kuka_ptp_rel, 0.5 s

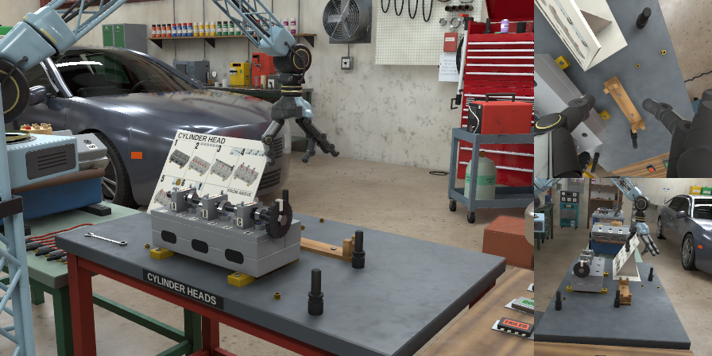R joints 34 46 2 84 -2 51 16, 703 -422 233, -1 0 -100, 67 -74 -1, 81, tips 0 -60 176, 30 125 157, 0 44 174, -30 125 157. Torso joints 609. Camera -809 -1011 524, 89 39 -21, 40 -92 0

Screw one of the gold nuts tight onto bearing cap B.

PTP_REL {A1 -2.01, A2 12.97, A3 -1.70, A4 -9.38, A5 1.52, A6 -3.56, A7 4.71}
GRIP(45.5)
SET_thumb({thumb_x 0.0, thumb_y 13.7, thumb_z -10.6})
SET_middle({middle_x 0.0, middle_y -14.9, middle_z -9.5})
